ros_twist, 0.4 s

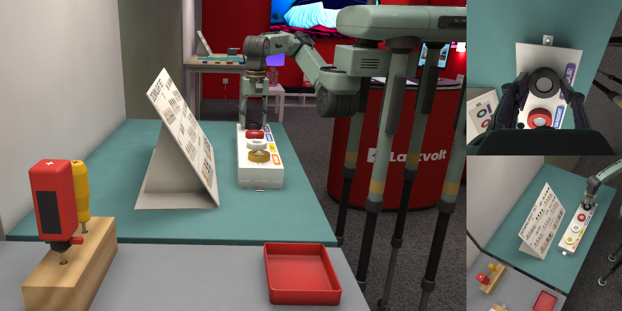R 501 -11 82, 0 0 -100, -99 -10 0, 58. Base. Camera 585 1253 413, -1 -94 -34, -100 1 3

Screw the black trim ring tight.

twist: {linear: {x: -0.004, y: 0.003, z: 0.000}, angular: {x: 0.02, y: 0.02, z: 0.41}}
gripper: {position: 0.073}
cmd_vel: {linear: {x: 0.000, y: 0.000}, angular: {z: 0.000}}
